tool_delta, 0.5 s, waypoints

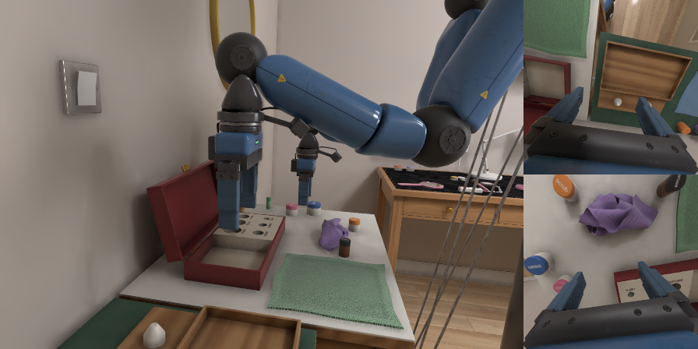R 141 289 1017, 0 100 0, -22 0 -98, 94. L -31 170 513, 0 100 0, -22 0 -98, 94. Base. Camera 404, 1 21 98, 100 -3 0

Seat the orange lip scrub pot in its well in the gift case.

R546481507500500500484 L499501501500500500500
